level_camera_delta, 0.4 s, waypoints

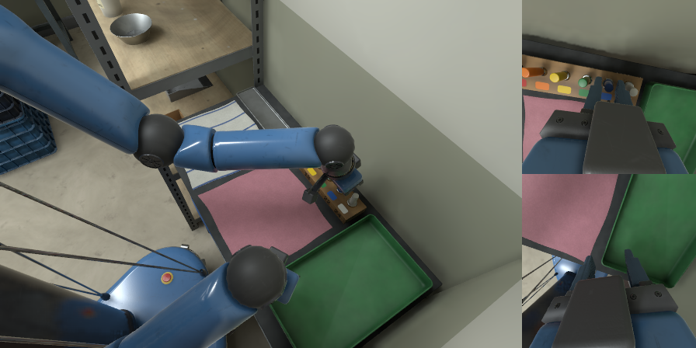R 18 607 150, 14 96 24, 88 -1 -48, 56. L 193 635 376, 31 93 20, 53 1 -85, 27. Base. Camera 695, -1 84 54, 100 1 0

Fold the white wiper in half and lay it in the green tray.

R480500541499484500500 L467466525498484500529 B500500500
